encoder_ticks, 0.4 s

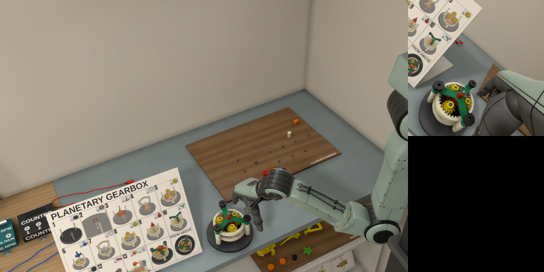R joints -69 -2 129 -30 -100 42, 310 350 117, 1 1 -100, 97 26 1, 81, tips 20 -12 148, 20 124 149, 8 53 92, -13 48 79. Torso joints 668. Base. Camera -620 694 1271, 75 -18 -64, -30 -95 -8
1262,2020,3512,1705,910,2525,81,20,-12,148,20,124,149,8,53,92,-13,48,79,668,0,0,2048

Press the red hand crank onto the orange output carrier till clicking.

1273,2018,3516,1710,912,2516,73,20,-6,148,20,121,149,8,53,89,-13,49,79,668,0,0,2048
